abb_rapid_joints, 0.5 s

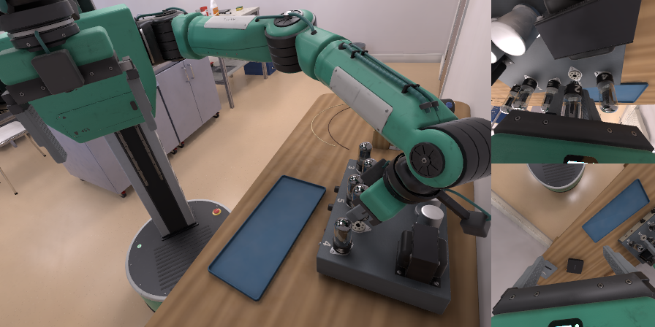R joints 111 8 -89 79 110 -97 72, 575 57 353, 0 0 -100, 0 100 0, 110. L joints 89 30 -105 37 111 -109 -161, 694 397 112, -49 -9 -87, 20 -98 -1, 30. Torso joints 604. Camera 942 134 506, -77 22 -60, 39 90 -18
T_ROB_R: MoveAbsJ [111.5,8.3,-89.5,79.3,110.2,-97.3,72.5], vmax, fine, tool0;
T_ROB_R: g_MoveTo 110.0;
T_ROB_L: MoveAbsJ [89.4,30.1,-105.3,37.1,110.8,-108.9,-161.4], vmax, fine, tool0;
T_ROB_L: g_MoveTo 30.4;
Set_torso [603.7];

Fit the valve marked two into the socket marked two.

T_ROB_R: MoveAbsJ [111.5,8.4,-89.4,79.4,110.2,-97.3,72.5], vmax, fine, tool0;
T_ROB_L: MoveAbsJ [87.8,30.0,-104.4,36.0,110.9,-108.0,-162.2], vmax, fine, tool0;
T_ROB_L: g_MoveTo 0.0;
